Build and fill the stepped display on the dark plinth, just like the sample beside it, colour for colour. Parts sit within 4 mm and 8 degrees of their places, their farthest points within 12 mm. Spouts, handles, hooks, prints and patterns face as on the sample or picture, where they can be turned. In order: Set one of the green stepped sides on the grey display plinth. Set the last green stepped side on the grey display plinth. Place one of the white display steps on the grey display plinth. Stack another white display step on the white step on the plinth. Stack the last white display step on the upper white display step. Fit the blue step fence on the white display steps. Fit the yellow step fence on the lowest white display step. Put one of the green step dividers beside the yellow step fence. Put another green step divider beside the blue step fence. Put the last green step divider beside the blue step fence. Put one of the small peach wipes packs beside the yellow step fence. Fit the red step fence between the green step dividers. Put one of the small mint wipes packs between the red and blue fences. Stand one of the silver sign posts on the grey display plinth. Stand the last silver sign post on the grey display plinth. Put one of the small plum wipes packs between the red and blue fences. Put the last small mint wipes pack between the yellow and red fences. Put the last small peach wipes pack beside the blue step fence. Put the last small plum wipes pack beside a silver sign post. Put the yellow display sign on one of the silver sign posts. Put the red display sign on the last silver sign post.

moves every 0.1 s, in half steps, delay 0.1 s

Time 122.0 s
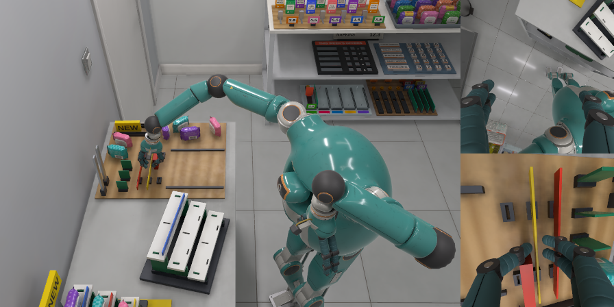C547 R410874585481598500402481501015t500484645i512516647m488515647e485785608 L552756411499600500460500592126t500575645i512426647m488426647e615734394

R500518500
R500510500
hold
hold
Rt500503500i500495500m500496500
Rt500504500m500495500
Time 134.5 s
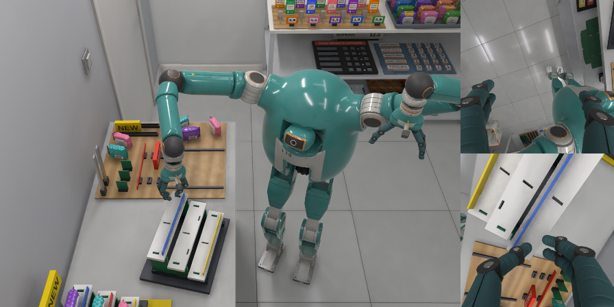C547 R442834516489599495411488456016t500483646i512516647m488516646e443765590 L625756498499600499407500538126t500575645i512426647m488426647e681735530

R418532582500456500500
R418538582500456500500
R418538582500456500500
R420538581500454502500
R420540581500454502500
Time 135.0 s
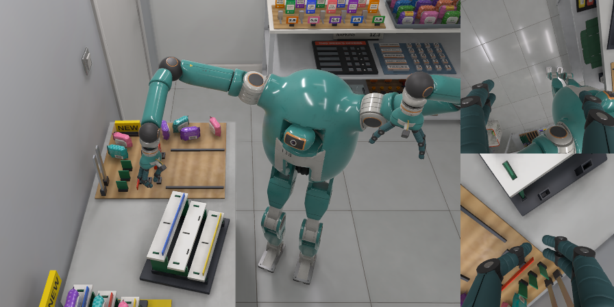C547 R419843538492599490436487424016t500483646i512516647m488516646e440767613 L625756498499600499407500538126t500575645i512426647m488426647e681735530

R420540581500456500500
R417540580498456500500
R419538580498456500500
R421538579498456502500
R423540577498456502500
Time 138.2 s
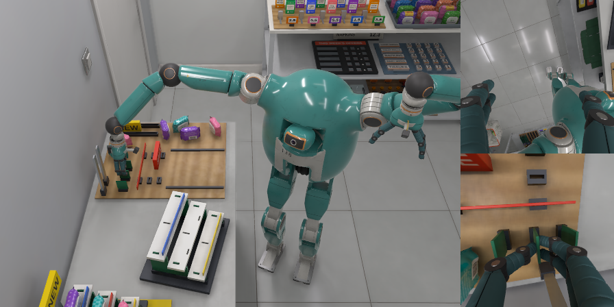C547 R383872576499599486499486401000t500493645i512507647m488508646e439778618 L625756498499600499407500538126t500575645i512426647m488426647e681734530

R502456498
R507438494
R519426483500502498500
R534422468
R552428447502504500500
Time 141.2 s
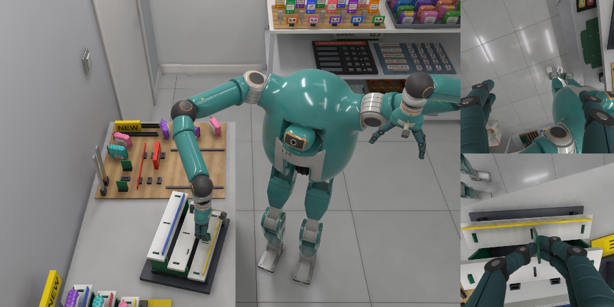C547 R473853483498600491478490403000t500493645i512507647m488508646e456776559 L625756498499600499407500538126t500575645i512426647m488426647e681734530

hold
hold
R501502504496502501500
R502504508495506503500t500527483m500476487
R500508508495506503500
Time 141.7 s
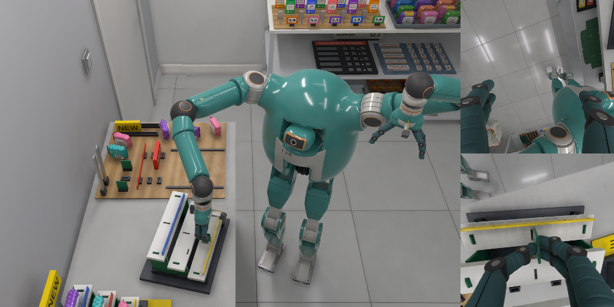C547 R473854484497599489476488404000t500493645i512507647m488508646e455777560 L625756498499600499407500538126t500575645i512426647m488426647e681734531

R499510506
R499514504
R500514500
R502516500
R500518500
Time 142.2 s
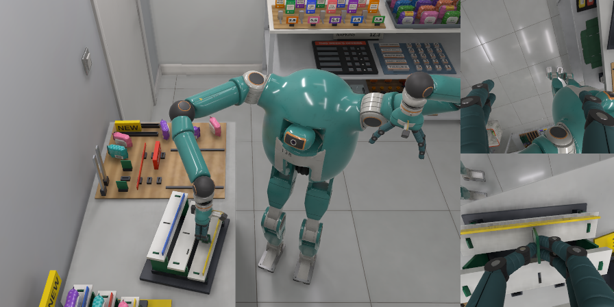C547 R473857485496599487475486404000t500493645i512507647m488508646e454777561 L625756498499600499407500538126t500575645i512426647m488426647e681734530

R500516500
R500512500
R500508500
hold
hold
Rt500515493i500487494m500487494
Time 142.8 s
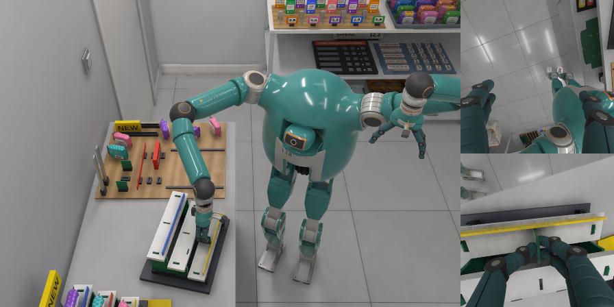C547 R473860485496599487475486404000t500492645i512508647m488508646e454779561 L625756498499600499407500538126t500575645i512426647m488426647e681734531

Rt500499500i500499500m500499500
Rt500499500i500501500m500501500
Rt500498500i500503500m500503500
Rt500497500i500504500m500504500
R500502500t500495500i500506500m500505500
Rt500495500
Rt500497500i500503500m500502500
hold
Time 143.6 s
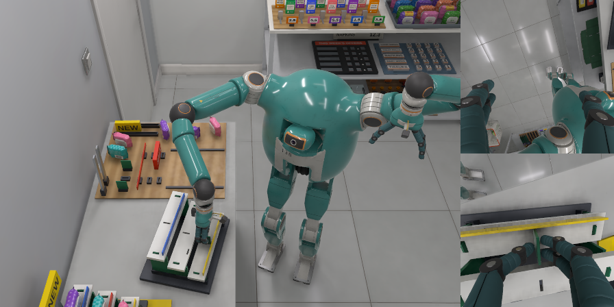C547 R473860485496599487475487404011t500486645i512514647m488514647e454779561 L625756498499600499407500538126t500575645i512426647m488426647e681734530

hold
R500494500
R500484500
R498468502
R494450508e495468513
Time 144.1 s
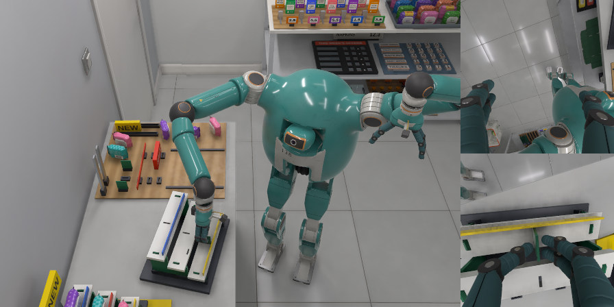C547 R473858485496599487475486404013t500485645i512515647m488514647e454779561 L625756498499600499407500538126t500575645i512426647m488426647e681734530

R482434520t500498500i500501500m500501500
R469426538500498500500
R453428556500496500500
R438436571500494500500m500501500
R430450581500494500500
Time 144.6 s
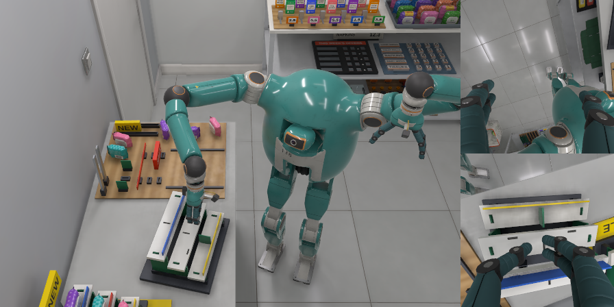C547 R465839495496599486477486404015t500483645i512515647m488515647e449769572 L625756498499600499407500538126t500575645i512426647m488426647e681734530

R426468588502494500500e471480599
R420486592502494500500e477486599
R419500594500494500500
R419512594500494500500
R418524592502494500500
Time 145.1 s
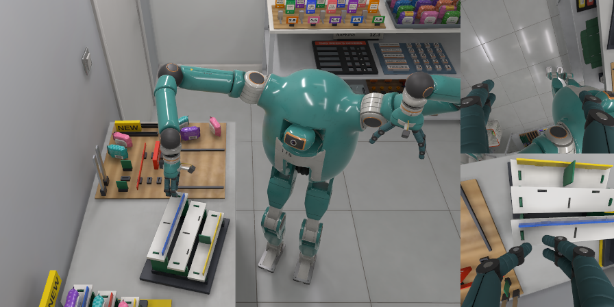C547 R443834520497599486482485403016t500483645i512516647m488516647e441765599 L625756498499600499407500538126t500575645i512426647m488426647e681734530

R420530592502494500500
R420534592500494500500
R420536592500494500500
R420536592500494500500
R422536589500494500500
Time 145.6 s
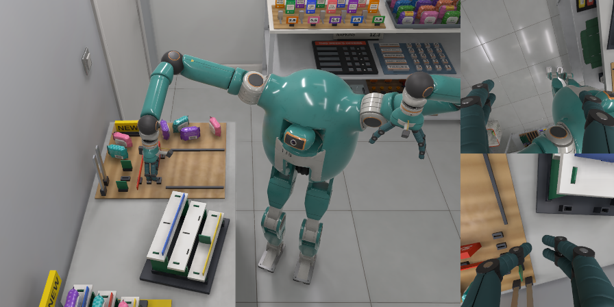C547 R421842546498599486488486402016t500483645i512516647m488516647e442766622 L625756498499600499407500538126t500575645i512426647m488426647e681734530

R422538589500494500500
R422538591500494500500
R420536592500492502500
R420536590500492502500
R422536589500494500500
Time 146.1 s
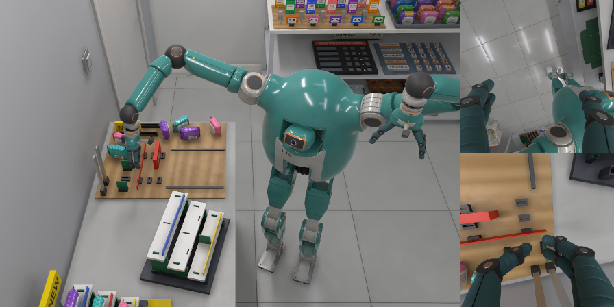C547 R399852571499599486494486401016t500483645i512516647m488516647e444767632 L625756498499600499407500538126t500575645i512426647m488426647e681734530

R430536581500494500500
R441538566500494502500
R457534546500496502500
R477526526
R492516510
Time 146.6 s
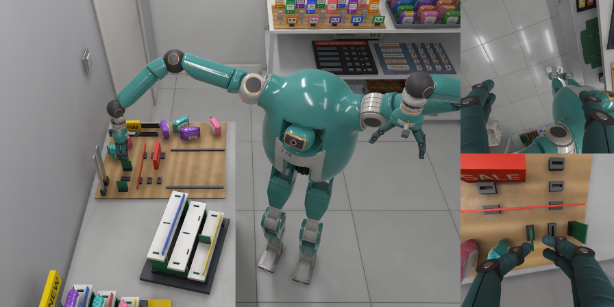C547 R383862589500599486498486401016t500483645i512516647m488516647e442770630 L625756498499600499407500538126t500575645i512426647m488426647e681734530

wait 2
R500500500
hold
R500504500
R500512500
R500522500
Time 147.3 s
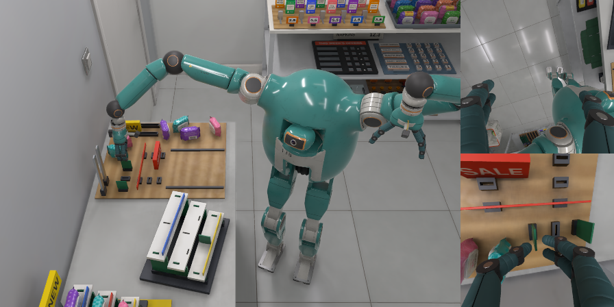C547 R383864590500599486498486401016t500483645i512516647m488516647e442771629 L625756498499600499407500538126t500575645i512426647m488426647e681734530

R500534500
R500534498
R500526500
R500514500t500505500i500494499m500495500
hold
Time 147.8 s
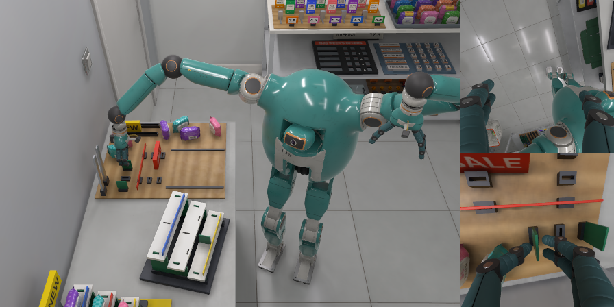C547 R383871590500599486498486401016t500483645i512516647m488516647e440775626 L625756498499600499407500538126t500575645i512426647m488426647e681734530

R500502500t500505500i500494500m500495500
Rt500505500i500495500m500495500
Rt500505500i500495500m500495500
Rt500505500i500495500m500495500
Rt500505498i500496498m500496498
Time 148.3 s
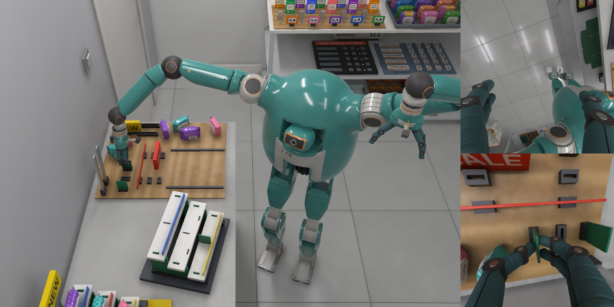C547 R383872590500599486498486401002t500490646i512508647m488509647e440775626 L625756498499600499407500538126t500575645i512426647m488426647e681734530

Rt500516491i500487493m500487493
Rt500526483i500479488m500479488
Rt500529481i500477487m500477487
R502494500i500477487
R502484500
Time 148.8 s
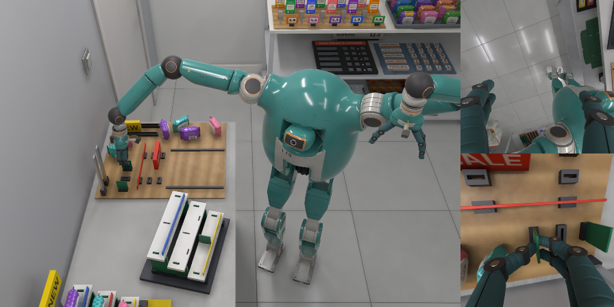C547 R383872590500599486498486401000t500492645i512507646m488507646e440775626 L625756498499600499407500538126t500575645i512426647m488426647e681734530

R503468497
R508450490
R519438473
R535434453502502500500
R550438431502504498500
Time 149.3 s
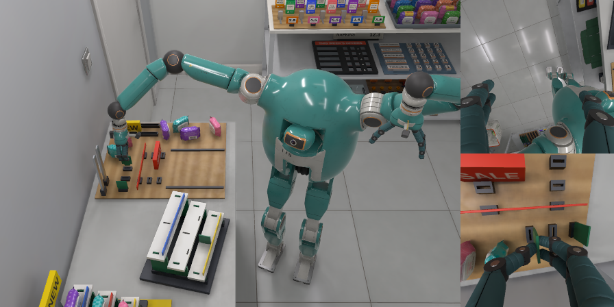C547 R385862587499599486498486401000t500492644i512507646m488507646e442770630 L625756498499600499407500538126t500575645i512426647m488426647e681734530

R561448415502506498500
R565454407502506500500
R567456405502506500500
R569456405500506500500
R569456405500506498500
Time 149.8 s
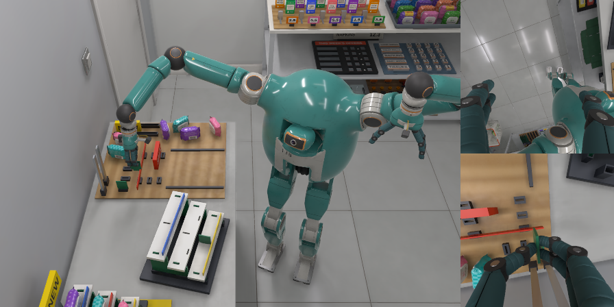C547 R401847564499599488494488401000t500492644i512507646m488507646e443767630 L625756498499600499407500538126t500575645i512426647m488426647e681734530

R569456405502506498500
R569458405502506500500e489496443
R569458405500506500500
R569454405500506498500
R567458407502506498500
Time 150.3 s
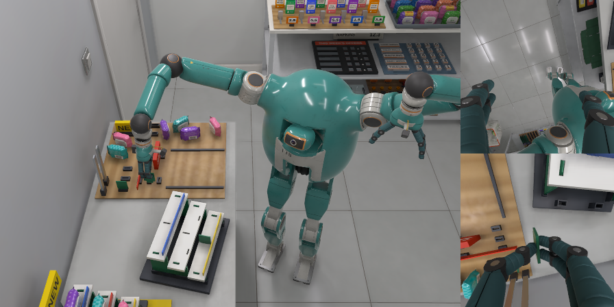C547 R420835537498599488488488401000t500492644i512507646m488507646e441767616 L625756498499600499407500538126t500575645i512426647m488426647e681734530

R567460405502506500500
R568464403500506500500
R570472402500506500500
R572482402502506500500
R572492400500506500500e533496398
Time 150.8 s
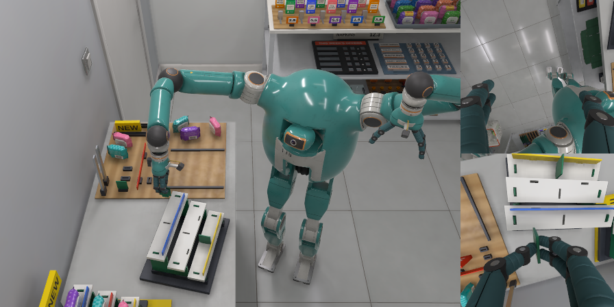C547 R439825511498599489482489402000t500492644i512507646m488507646e442767592 L625756498499600499407500538126t500575645i512426647m488426647e681734530

R564504410500506500500
R553518427500504500500
R536538449500502500500
R518552471
R506560490
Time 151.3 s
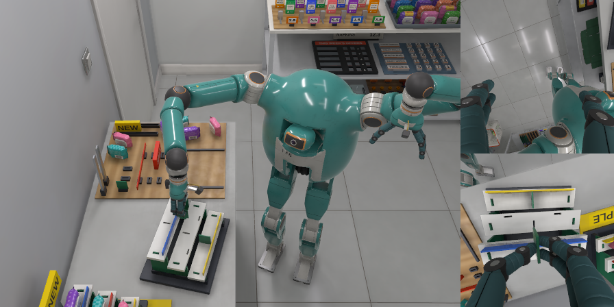C547 R455828489498600491478490403000t500492644i512507646m488507646e451769569 L625756498499600499407500538126t500575645i512426647m488426647e681734530

R502560498
R500552500
R500536500500502500500
R500518500e500500498
hold
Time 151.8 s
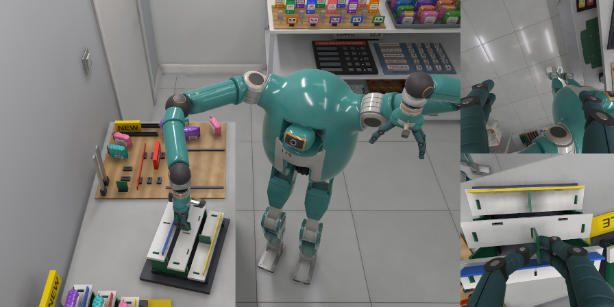C547 R456842487498600490477490403000t500492644i512507646m488507646e450776567 L625756498499600499407500538126t500575645i512426647m488426647e681734530

Rt500527483i500476487
hold
hold
R499504504496500501500
R499508506494502501500
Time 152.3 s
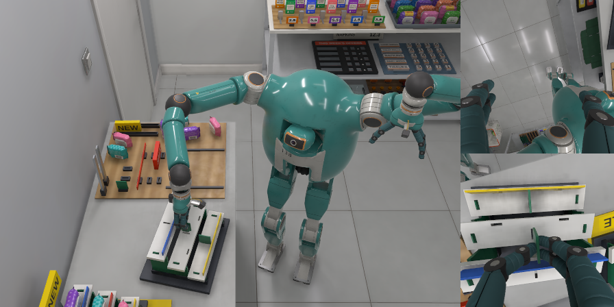C547 R456843488498600490477490403000t500492645i512507646m488507646e450775567 L625756498499600499407500538126t500575645i512426647m488426647e681735530

R499510506494502499500
R501514504
R500518502
R500518500
R500518500
